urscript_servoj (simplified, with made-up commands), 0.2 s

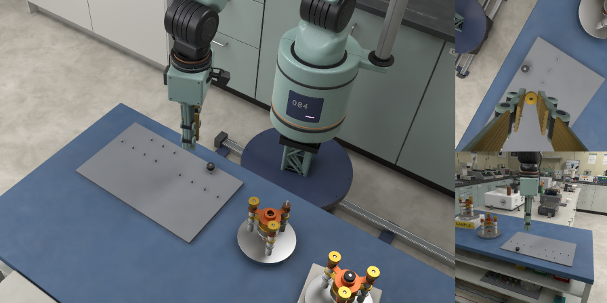R joints 16 25 106 -2 48 -113, 702 -197 1006, 0 -2 -100, 99 14 -1, 24. Torso joints 27. Base. Camera 1555 172 1939, -65 -21 -73, -34 94 4
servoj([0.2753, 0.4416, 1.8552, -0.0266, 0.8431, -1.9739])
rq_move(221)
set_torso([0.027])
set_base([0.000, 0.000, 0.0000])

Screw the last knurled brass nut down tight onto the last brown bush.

servoj([0.2018, 0.4376, 1.8352, -0.0022, 0.8628, -2.1819])
rq_move(255)
